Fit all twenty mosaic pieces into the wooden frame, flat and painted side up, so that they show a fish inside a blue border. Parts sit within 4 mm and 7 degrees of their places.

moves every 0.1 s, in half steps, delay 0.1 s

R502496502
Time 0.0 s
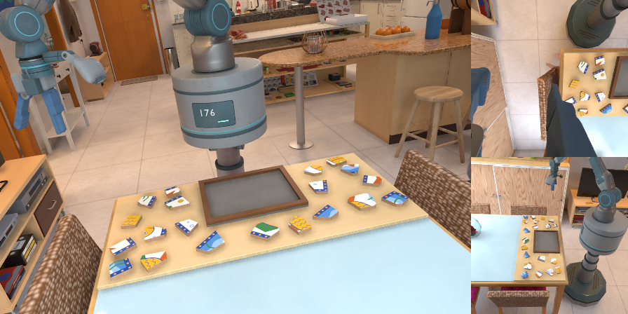C525 R377566455500600501599500488090e426443513

B500499505
B500496519
R502498502 B499493536
B499491551
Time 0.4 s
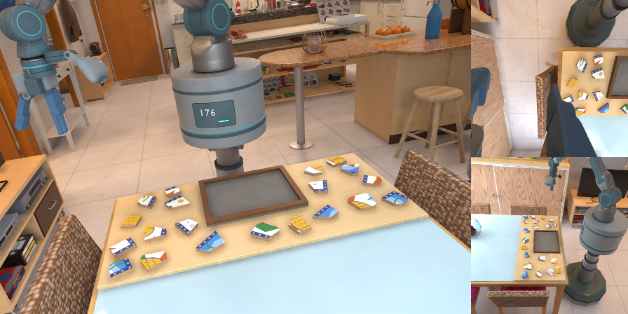C525 R381566452500600501600500492090e427443512

B499489560
B499488563
B499489560
B499491551
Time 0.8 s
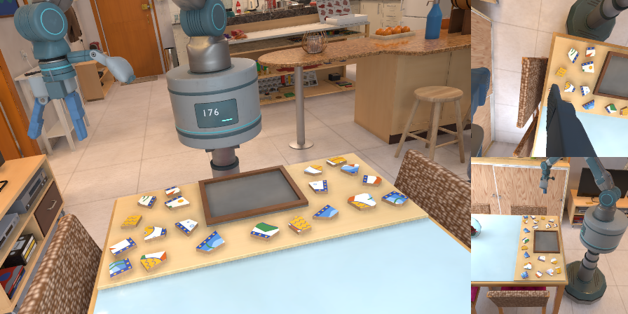C525 R400566438500600501599500510090e434443506

B499493537
B499496519
hold
hold
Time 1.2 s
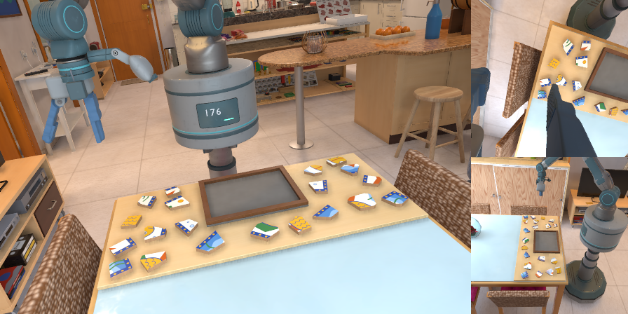C525 R410566433500600501598500519090e439443503

hold
hold
E502511
E506536
E512570
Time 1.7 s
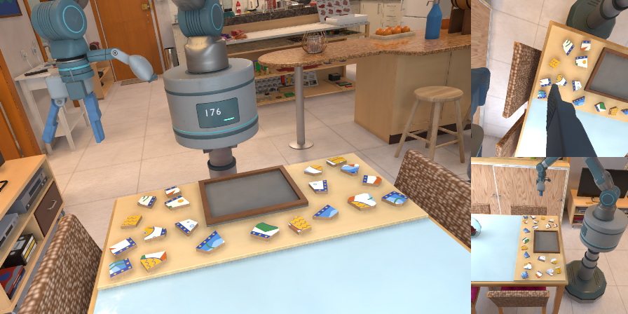C525 R410566433500600501598500519090e439443503

E518601
E522622
E523628
E521617
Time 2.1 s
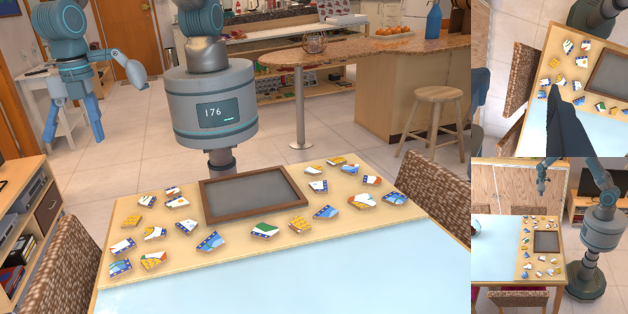C525 R410566433500600501598500519090e439443503

E516591
E510556
hold
hold
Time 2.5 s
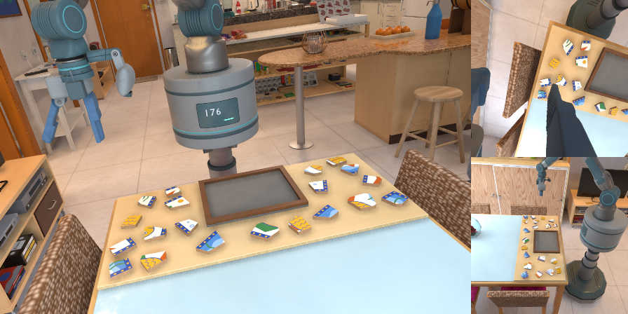C525 R410566433500600501598500519090e439443503

hold
hold
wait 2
R507496503500498500470
R516496503500492500500
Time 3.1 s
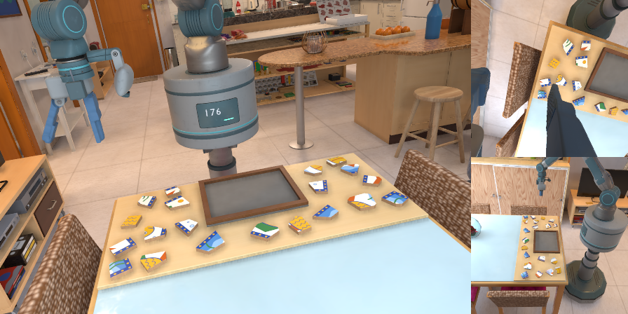C525 R410566433500600501598500519090e439443503

R540494504500480500500
R566492507500466500500
R595488507499452502500
R616486508499442502500
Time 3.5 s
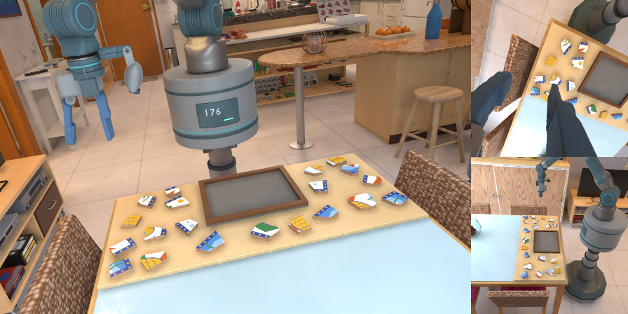C525 R418565433500600501594500534060e443441504

R626486509500438500500
R627486509499436497500
R626486510500434497500
R629484510500434500500
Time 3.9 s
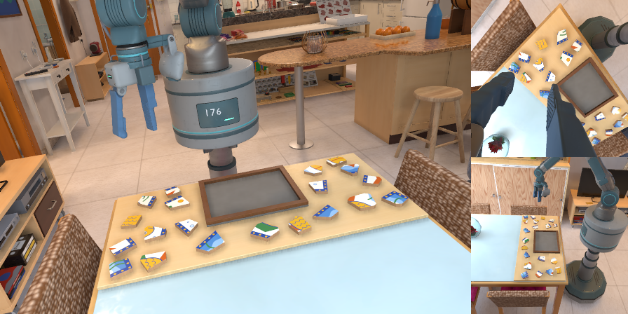C525 R444563434499600500569501572060e457436506

R629484509500436500500
R628486508501436497500
R625488509501436497500
R620486509499438498500
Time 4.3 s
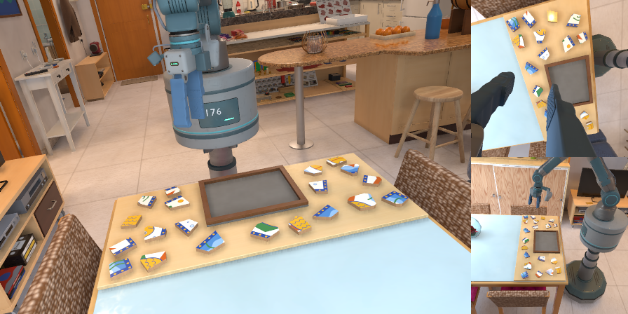C525 R472560436499600500526500597060e470433509

R602488508500448498500
R578490506500460498500
R546494503500476498500
R520494501500488498500
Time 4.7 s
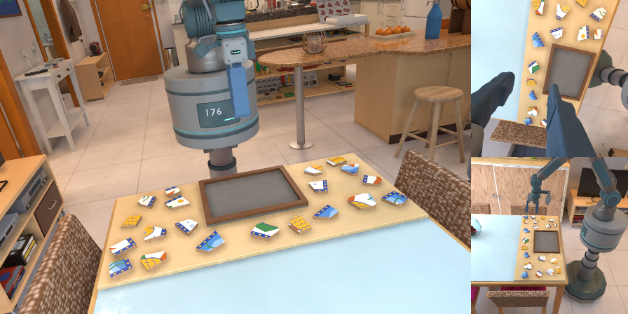C525 R495558437499600500486500599060e479433511

R506496501
hold
hold
hold
hold
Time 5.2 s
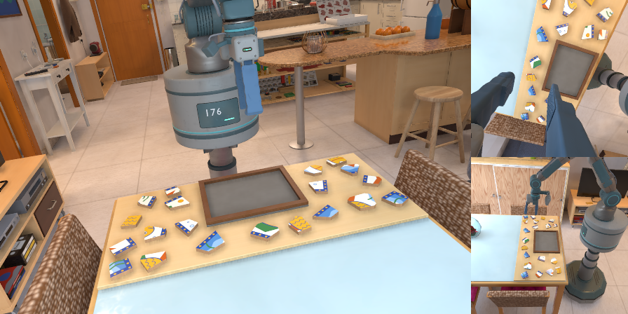C525 R498558437500600500481500598060e481433511

hold
R499496504
hold
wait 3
R500502502
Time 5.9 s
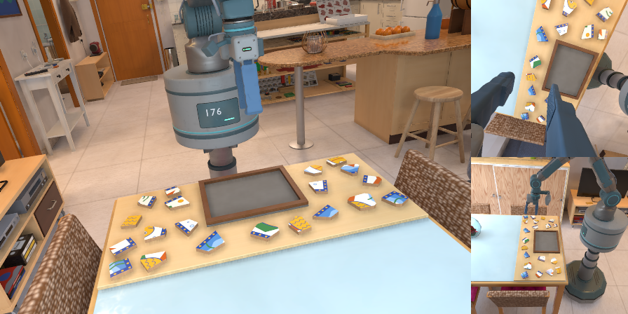C525 R498557437500600500481500598060e481433511

R500512502e501518496
R499524504e501532496
R499534504e500540498
R500540502e501544494
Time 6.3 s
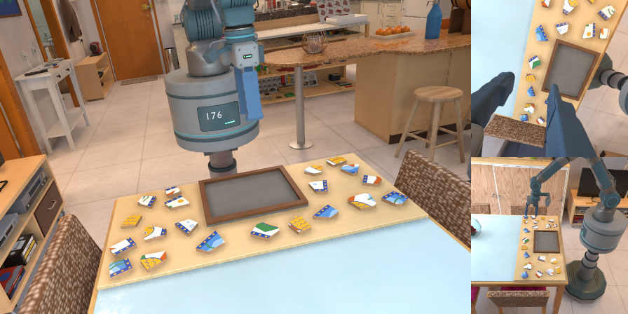C525 R498562437500600500481500598060e481436511

R500548502e502548490
R498548502e502548490
R498542502e501546494
R500536502e501544496
